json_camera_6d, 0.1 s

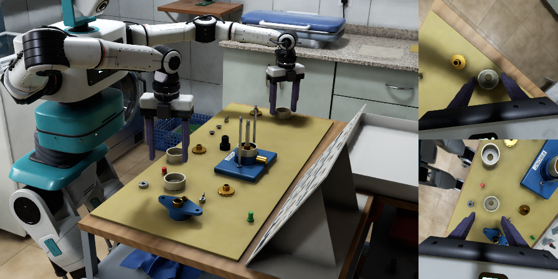R -107 43 1311, -1 91 42, 99 6 -13, 77. L 272 -110 1836, -1 91 42, 93 -16 35, 76. Base. Camera 713, 1 -91 -42
{"right": {"position": [-0.107, 0.043, 1.311], "rotation": [0.142, -0.414, 0.899, 0.990, 0.065, -0.127], "gripper": 0.077}, "left": {"position": [0.272, -0.110, 1.836], "rotation": [-0.379, -0.394, 0.837, 0.925, -0.155, 0.346], "gripper": 0.076}, "base": [0.000, 0.000, 0.000]}

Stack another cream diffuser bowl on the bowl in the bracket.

{"right": {"position": [-0.107, 0.043, 1.311], "rotation": [0.143, -0.414, 0.899, 0.990, 0.065, -0.127], "gripper": 0.077}, "left": {"position": [0.272, -0.110, 1.837], "rotation": [-0.379, -0.394, 0.837, 0.925, -0.156, 0.346], "gripper": 0.036}, "base": [0.000, 0.000, 0.000]}
